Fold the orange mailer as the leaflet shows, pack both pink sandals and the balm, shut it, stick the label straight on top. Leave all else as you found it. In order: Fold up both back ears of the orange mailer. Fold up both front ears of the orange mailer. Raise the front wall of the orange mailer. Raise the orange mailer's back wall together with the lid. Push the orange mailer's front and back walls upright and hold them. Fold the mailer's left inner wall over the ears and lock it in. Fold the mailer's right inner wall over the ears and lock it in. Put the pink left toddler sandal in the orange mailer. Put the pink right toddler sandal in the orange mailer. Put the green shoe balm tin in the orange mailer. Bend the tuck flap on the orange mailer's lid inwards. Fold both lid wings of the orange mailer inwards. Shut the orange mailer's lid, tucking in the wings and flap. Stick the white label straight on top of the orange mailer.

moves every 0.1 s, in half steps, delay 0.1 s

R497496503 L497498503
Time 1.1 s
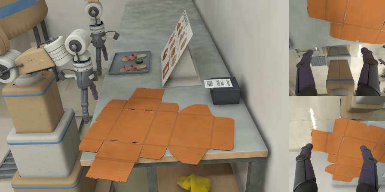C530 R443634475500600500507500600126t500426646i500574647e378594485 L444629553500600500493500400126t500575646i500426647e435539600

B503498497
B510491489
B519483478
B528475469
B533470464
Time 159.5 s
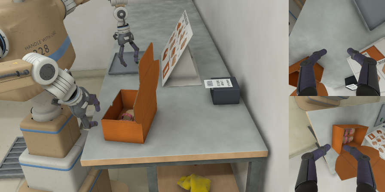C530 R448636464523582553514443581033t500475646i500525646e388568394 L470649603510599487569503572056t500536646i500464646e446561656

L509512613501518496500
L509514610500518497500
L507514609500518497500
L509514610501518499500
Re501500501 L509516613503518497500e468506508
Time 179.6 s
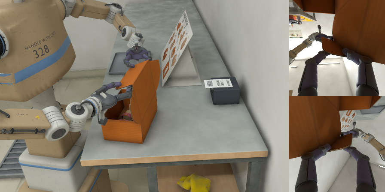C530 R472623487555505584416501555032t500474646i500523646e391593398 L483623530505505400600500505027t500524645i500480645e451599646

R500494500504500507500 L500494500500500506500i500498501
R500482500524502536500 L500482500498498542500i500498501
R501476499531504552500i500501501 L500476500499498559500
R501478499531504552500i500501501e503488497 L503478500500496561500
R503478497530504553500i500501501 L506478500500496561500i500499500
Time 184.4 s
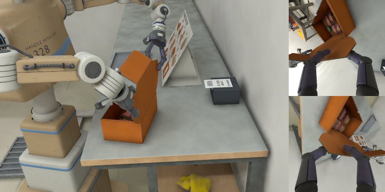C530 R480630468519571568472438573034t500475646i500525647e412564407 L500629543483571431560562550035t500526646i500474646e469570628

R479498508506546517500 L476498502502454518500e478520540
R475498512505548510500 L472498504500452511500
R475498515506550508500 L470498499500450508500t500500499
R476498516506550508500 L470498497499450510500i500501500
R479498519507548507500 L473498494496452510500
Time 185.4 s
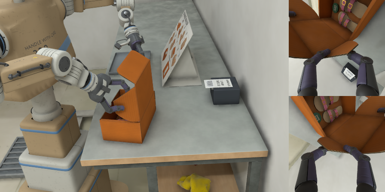C530 R471630476558571541547430554035t500474646i500526646e402569400 L488630540530571436486570570035t500527646i500475646e462577640

R495498528509550505500e575466557 L480498478495448509500t500498500e540476423
R496498527509550503500 L482498478496450507500
R499498524507542501500 L487498479494458506500
R501498520504534501500 L491498480496466504500i500499500e527458404
R502500518503530503500e558532569 L491498483497470503500e517442401
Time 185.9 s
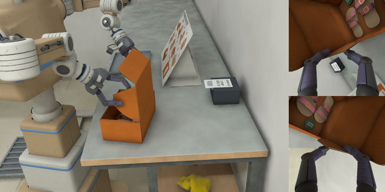C530 R471630482568570520566429524034t500474646i500525646e420561415 L485630535549570449454571553033t500525646i500475646e471572621

R499498504500508500500i500500501e517578508 L497498497503494500500
R495500482494476500500e453582431 L505498513507526496500
R495498473487454496500 L509496522510546490500
R495494476484448491500 L508494524511552486500
R495494479483448489500i500500499 L508494521511552483500
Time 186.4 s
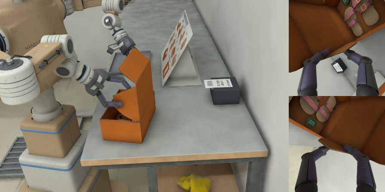C530 R471630480566571526561430537034t500475646i500525647e417574412 L486630537545571446465570562034t500525646i500475646e470570624

R497494480480448486500 L508494518511552480500t500501500
R495494482477450486500 L505496518514552477500
R494492480477450486500 L503494520514550477500
R485482475477450486500 L499482530512550476500
R474468467478454485500 L493466543512546476500
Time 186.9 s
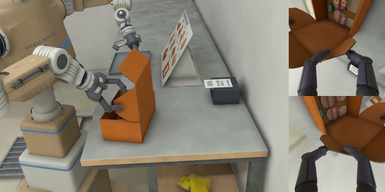C530 R470629475558571541528436571034t500475646i500525646e402578400 L487629542530571436510564576035t500526646i500475646e462574640

R468460464480460484500 L490458548511540477500
R469462468484470488500 L488462541508530483500
R480474478490482493500 L494474527504518490500
R491488492
R499496499
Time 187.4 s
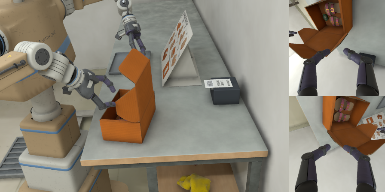C530 R463621467553571546500445584034t500475646i500525646e390573395 L485621552523571433541555573035t500526646i500475646e454571651

L497498500
hold
hold
hold
hold
R500498500
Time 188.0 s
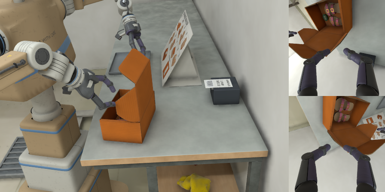C530 R463621467553571546500445584034t500475646i500525646e390573395 L485621552523571433540555573035t500526646i500475646e453570651

hold
hold
R504498496502506510500t500497500i500503500 L501496501497500503500t500503500i500497500
R514498488502512521500t500485500i500514500 L504496501492500509500t500515500i500486500
R524498484502518532500t500474500i500526500 L509496503485500513500t500526500i500474500
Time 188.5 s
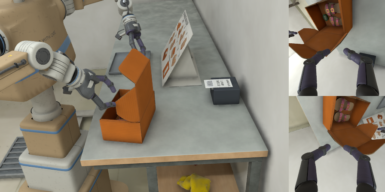C530 R464621467552572546503445583035t500474646i500526646e391573395 L486621552523570433540556572036t500526646i500474646e453571651

R529500481504524540500t500475500i500525500 L509494505482500516500t500532500i500467500
R531500479503526544500e565468534 L510492507482498516500
R531500479503528544500e565462542 L510492504482498519500
R532498481503528544500i500503500e565458548 L509494503482500519500
R532502486503526544500e565452556 L507496498481500517500
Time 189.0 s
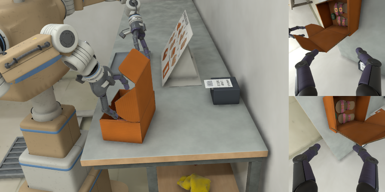C530 R471622461532586540539450577090t500446646i500553646e405566402 L488619552514562423530572563105t500561646i500440647e450574654

R530510512502520532500e561464558 L506496494481498517500
R528518540501512520500 L504500490482498519500
R519520559500506508500 L502502474482500519500
R510520568 L499506460481500517500
R504514559 L496506460483498515500
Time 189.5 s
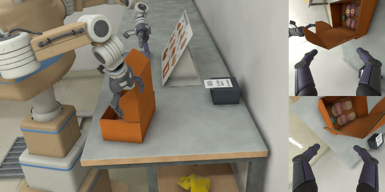C530 R479626467514591538563462568092t500445646i500554647e420560416 L490619549504550413515585550107t500562646i500438647e451577653

R501510545 L495504468488498510500
R501502525 L495500482494500506500
R499498507 L497498494499500501500
hold
R496498499
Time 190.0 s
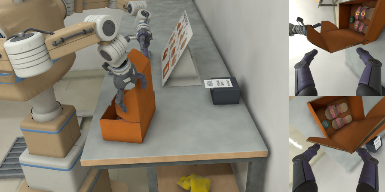C530 R480629477515591538563462568092t500445646i500554647e425562421 L490621543500542409508590542107t500562646i500438647e453581650

hold
R490498505503508500500 L493498496502498504500
R483500509506516503500 L487498490502494510500
R482502516513522507500 L478498482498488520500
R484500523519526512500 L474498475494486527500
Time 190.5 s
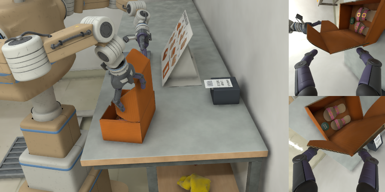C530 R479629479517590539568461562092t500445646i500554647e424563420 L489621542501542409502591542107t500562646i500438647e453581650

R488500530520524514500 L477500470492490526500
R494498536519518509500 L479498467491494521500
R498498540511508505500 L481498465495496514500
R497498538504498501500 L482498467496500504500
R487502526503492491500e500502500 L475504482493508493500
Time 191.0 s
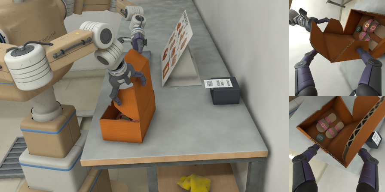C530 R477629488516586549580460545093t500444646i500554647e424568419 L484621533500538407481591537108t500563646i500438647e455585648

R475508515504490482500t500501500e481516476 L467512499490514482500
R463514507506488473500e465532458 L458520510488522472500e490510507
R458520507509486467500t500502500 L451528511489532465500
R456524505508482466500 L454534511491538463500
R456530503508480466500 L455544513493542463500
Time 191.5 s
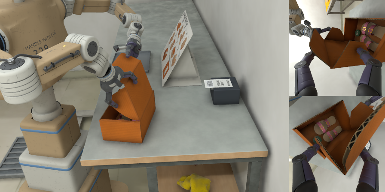C530 R470633492528579555564442551094t500445646i500556646e418574412 L474626534489531405509595530108t500563646i500438647e453588649

R462534500505478469500 L462544514499544463500
R464534494503478470500i500497501 L468542516505544463500
R471528492501482476500i500496501 L478534515506536470500t500499500
R477522492501484482500t500506500i500489501 L483528512508528477500
R486518495501488487500t500512501i500479501 L487520507507522481500
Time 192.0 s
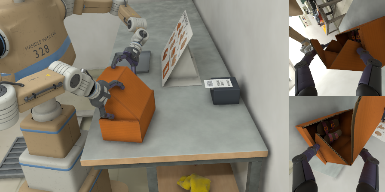C530 R462641492537569563536427558095t500446646i500558646e405585403 L465638539466538414547586520108t500563646i500438647e457588644

R490514499500490492500t500519500i500469499 L490516502505516486500
R493508502500494494500t500514500i500475499 L492512500506508494500
Rt500508499i500487499 Lt500505500
Ri500498499
Lt500508499
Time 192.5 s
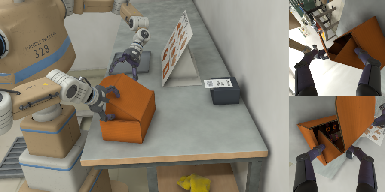C530 R461644491537566565528425560060t500460646i500538647e401588402 L464641539462545419557580517103t500557647i500438647e460586641

Rt500505499i500495499 Lt500509499
Rt500501500i500498500 L494504500502500504500t500510498
Rt500498500i500500501
Rt500495501i500503501 Lt500511498
Rt500494500i500505500 Lt500512497
Rt500483500i500517499 Lt500513497
Rt500482499i500519499 Lt500513497
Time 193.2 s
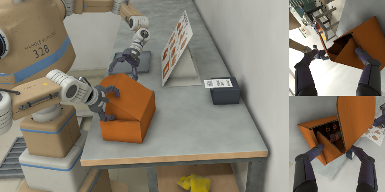C530 R460644491537566565528425560070t500455646i500542647e402588402 L464640539461545420557580517104t500559647i500438647e460586641

Rt500483499i500517499 Lt500514497
Rt500483498i500510498 Lt500514497
Rt500483498i500505499 Lt500515497
Rt500482497i500498500 Lt500515496
Rt500481497i500494501 Lt500516496
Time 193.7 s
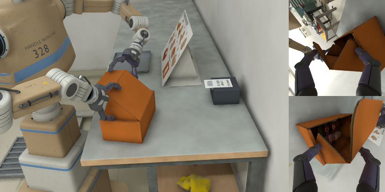C530 R461643492537566565528425560097t500449647i500562645e402588402 L464640539461545419557580517105t500560647i500438647e460586640

Rt500499500i500490502
Rt500505500i500489502 Lt500517496
Rt500506500
Lt500518495
L497508503
Lt500514496i500501500
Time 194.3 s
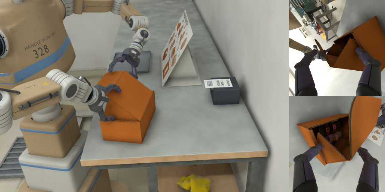C530 R460643491537566565528425560086t500453646i500556647e402588402 L464640539461545420557580517106t500560646i500438647e460586641

R499500499t500502500i500493500 L497510500504498501500t500494500i500512500
R500500497497498500500 L494514494508496497500t500491500
R500500497494496500500t500502500i500493500 L491514492513494493500t500491500i500512500
R497500500494496500500t500503500i500493500 L491510489517492488500t500494500i500499500
R496500502494496500500i500495500 L493510487521488487500t500496500
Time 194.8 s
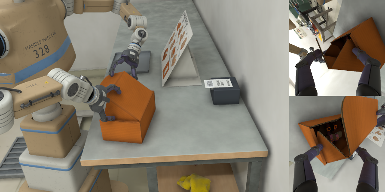C530 R461644491535568564528427562081t500454646i500552647e402588402 L463643538466552422561576524085t500550646i500449646e461585640

R497498503493496499500t500501500i500497500 L494510486524484487500t500496500
R497498503493498499500i500498500 L494510486524480487500t500501500i500502500
R496500504494498500500 L497510486524478487500i500512501
R497500506494496500500i500499500 L498510487524476489500t500503501i500514501e522482468
R497500506493496499500t500499500i500500501 L503510489524472492500t500502501i500513501
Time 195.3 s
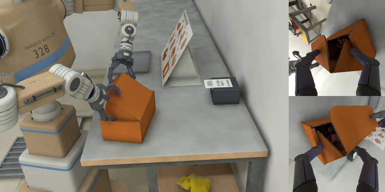C530 R460644491534571561526430567078t500455646i500550646e405586403 L463645535485571431564560548080t500544646i500447646e463582637

R497500506493496499500 L504512490524474492500t500500501i500509500
R496502507490496499500 L504512490525476491500t500499500
R496504510483492500500 L501514493527484487500t500501500
R495506514476488499500i500499500 L496516496526496478500
R493508516472488498500 L493518499528504471500t500501500i500512500
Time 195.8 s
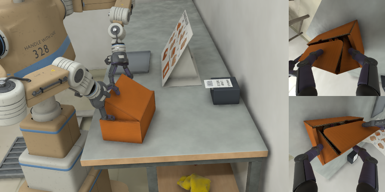C530 R460645493531577555521438575080t500455646i500552647e410584406 L464648533505585448561539569067t500538646i500455646e470576624

R493510516470488499500 L491518497530506468500t500497500i500514499
R495510514473490502500 L494514497522504477500t500497500i500515499
R495508511477492501500 Lt500495500i500516499
R495506509486494500500i500499500 Li500513499
R496504507492496500500e513488512 Lt500498500i500507499
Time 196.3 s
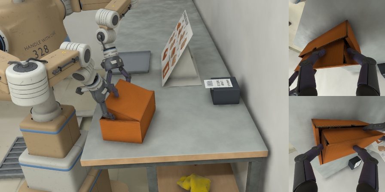C530 R459647495528587540514456588079t500456646i500552646e422578417 L463652533519591463570514570055t500534646i500463647e474571603

R496504504 Lt500501500i500505499
Lt500502500i500504499
Li500503500
R496506504493496502500t500497500 L497492503t500501500i500502500
R496508507486496500500t500494500i500500501 L493484504499498499500t500500501i500500501
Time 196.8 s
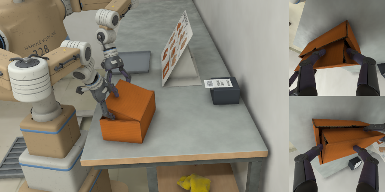C530 R459647495528588538514457589080t500456646i500552646e423576418 L463652533519591463570514570055t500534646i500462647e475571603

R496508507486496500500t500490500i500501500 L485478513t500502500i500498500
Rt500490500i500502500 L478472523499498501500t500503500i500497500
R494508503492496500500t500489500 L480472542503500508500
R494510503484496499500t500488500i500501501 L490476563510502518500i500500499
R494512503475494501500t500486499 L502480576509506522500t500502500i500501500
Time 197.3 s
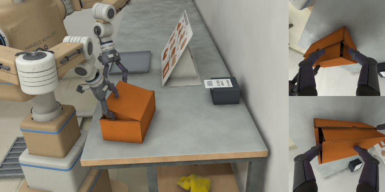C530 R459647496527591532511464593084t500454646i500555646e427574423 L459647540516592465570515570062t500538646i500459647e474566606

R493514504466494501500t500484499e542470572 L509480583503506523500e466490623
R493514504462494500500t500482499 L512480580498506517500t500502500
R492514500460494498500t500482498e535450600 L516480579495504511500
R490518496459494500500t500481497i500500502e528444607 L516482576494502506500
R491524495453494500500t500479497i500499504e526452624 L518482577493502502500
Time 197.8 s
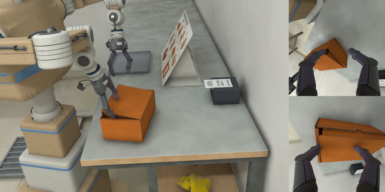C530 R459648498528595513508484598085t500454647i500556644e434566438 L462642562500593464570526567063t500540646i500460647e464565636

R491528495452494501500t500476496e523472624 L515484572493502499500
R490530493455494504500t500474496i500496507e519486617 L511488558496500496500
R490534490455494507500t500471496i500495508e517494610 L507492534498498496500
Rt500470495e515500603
Rt500471495i500496509 L502498504
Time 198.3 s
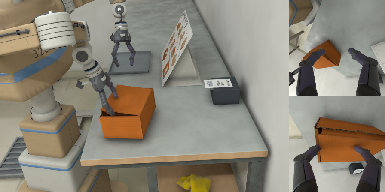C530 R458647500532594507506490599087t500451646i500554642e436557448 L465639576502592460571527565063t500540646i500460647e449567655

Rt500472494i500498509
R500498503500500500500t500474495i500498509 L500500503
Ri500499509 L497500503
Rt500498500i500501502
Rt500517504i500501497
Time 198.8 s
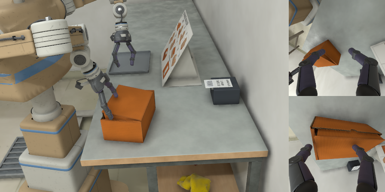C530 R458647501533593515506482598110t500424641i500551651e434559441 L466639576502592460571527565063t500540646i500460647e449567655

Rt500520504i500501495
Rt500514502i500502495
R497500497494500500500t500509502i500499499
R497500500494500500500
R496500502493500502500t500509501i500494501
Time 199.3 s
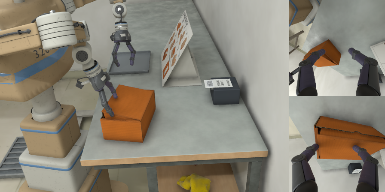C530 R458647501532594507505490599092t500443646i500552646e436557448 L465639576502592460571527565063t500540646i500460647e449567655

R496504502492500503500
R497506500490500502500t500508500i500494500
R496506499490500502500t500507500i500493500
R497506497492500500500t500505500i500491500
R497506497493500502500t500495500i500506500e501492525
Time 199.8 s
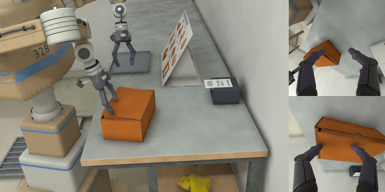C530 R458648501530595500505499600077t500453647i500547647e437556454 L466639577502592460571527565063t500540646i500460647e449567655

R496506499492500503500i500509500e499486530
R496504499490500502500i500511499
R497504500490500502500i500508499e499492533
R497504500490500502500i500506499
R497506500490500502500
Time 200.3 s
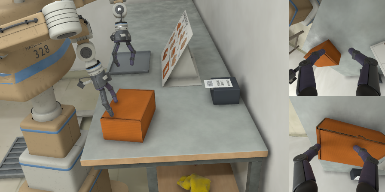C530 R457650501529596492505507600089t500448647i500554646e437554462 L466639576502592460571527565063t500540646i500460647e449567655

R496506499490500502500
R496506499493500502500i500502500
Ri500501500
R497500497497500500500i500500501
Ri500499501
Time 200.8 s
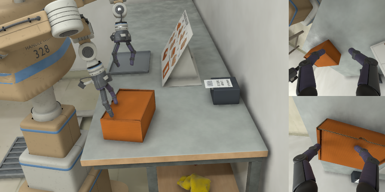C530 R457651501527595487505512599092t500448647i500556646e437554467 L466639576502592460571527565063t500540646i500460647e449567655

Ri500498501
R499496499i500497501 L501498499497498500500t500495500i500505500
R499480499500496500500i500497501 L514498494494490500500
R501462499503490500500i500497500 L529500489490478502500t500495500i500505500
R513458493509472503500 L546500483483466503500t500496500i500506499
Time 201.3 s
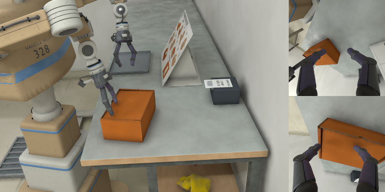C530 R457649501527595487503512599089t500448647i500554647e437553466 L468639576503590458567529568055t500536646i500464647e448567655

R522466488517456505500 L557502480477458503500t500486497i500520495
R526476484520450505500 L565502478476456502500t500494499i500510498
R528480482520448505500 L563504480476454502500t500503501i500496501
R528480485520446505500e479504417 L563504480476454502500t500508502
R527480487520444505500 L563502480476454502500
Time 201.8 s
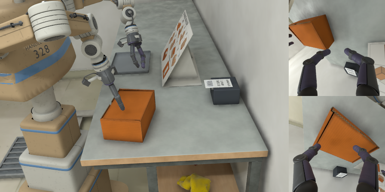C530 R464642498523596513463496593088t500447647i500552647e434550445 L485641570519581445536547581041t500530646i500472646e447572657

R527482487520446505500 L562502479476454502500
R528484485520446505500 L562502479476454502500i500499500
R529482484520446505500 L563502477476452502500
R529482484520446505500 L563504477476454502500
R528482488520446505500 L562504479476454502500e525516477
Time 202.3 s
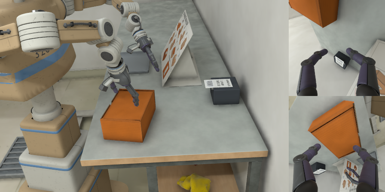C530 R472637495505593538424479562088t500447647i500552647e430552433 L503642565541570442500564577050t500534646i500467647e449577654

R527484489520448505500 L560502477476454502500
R521486490516458504500 L562500476476454502500
R514488491511470503500 L562502476476454502500
R506492494507482501500 L563502474476454502500
L563502474476454502500
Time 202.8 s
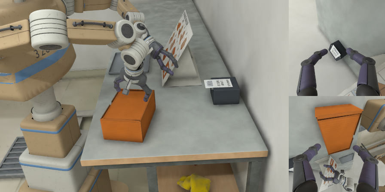C530 R478634493485586549408469525088t500447647i500552647e433554440 L521644560562559449470578555050t500534646i500467647e456582647

L562502473477454503500
L559500473477456503500
L549500477482462502500e528518444
L535500484486472500500
L517496491492486500500
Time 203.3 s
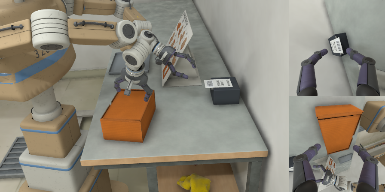C530 R478634493484586549408469524088t500447647i500552647e434554442 L537645554577553465452584524050t500534646i500467647e464589633

hold
hold
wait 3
L498496496
R494498497
hold
